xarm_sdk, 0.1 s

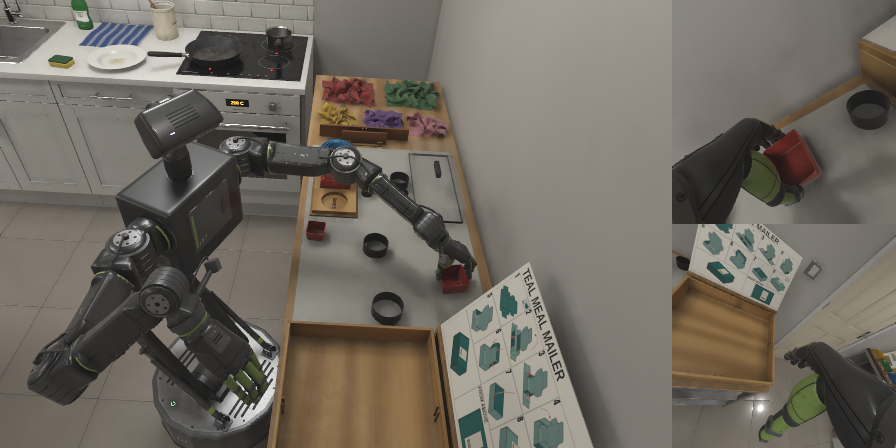R 434 -374 308, 0 0 -100, 100 0 0, 96, tips 15 -12 123, 21 106 124, 4 106 125, -13 107 122, -28 104 102. L 721 288 52, 1 0 -100, -84 -54 0, 76, tips 16 -7 124, 21 -99 126, 4 -96 125, -13 -96 121, -28 -95 107. Base. Camera 770 -729 1140, -28 67 -69, 90 43 5
right.set_servo_cartesian([434.2, -373.8, 307.9, -179.9, -0.1, 89.9])
right.set_gripper_position(850)
right.move_thumb(14.9, -12.0, 123.1)
right.move_index(21.1, 105.6, 124.2)
right.move_middle(3.9, 106.3, 125.3)
right.move_ring(-12.6, 106.7, 121.6)
right.move_little(-28.2, 104.3, 102.2)
left.set_servo_cartesian([720.7, 288.0, 52.1, -179.8, -0.3, -57.1])
left.set_gripper_position(673)
left.move_thumb(15.8, -6.5, 124.5)
left.move_index(20.6, -99.0, 126.3)
left.move_middle(3.7, -96.1, 125.0)
left.move_ring(-12.9, -96.0, 121.3)
left.move_little(-27.5, -94.9, 107.1)
base.move(0.0, 0.0, 0.0)

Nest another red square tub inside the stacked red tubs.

right.set_servo_cartesian([434.5, -373.6, 307.8, -180.0, 0.0, 89.9])
left.set_servo_cartesian([720.3, 289.0, 60.8, -179.8, -0.3, -57.1])
left.set_gripper_position(536)
left.move_thumb(14.6, -17.4, 124.2)
left.move_index(20.6, -95.0, 126.9)
left.move_middle(3.9, -88.2, 125.1)
left.move_ring(-11.9, -91.0, 122.3)
left.move_little(-27.4, -93.9, 108.0)
base.move(-0.2, 0.2, 0.0)
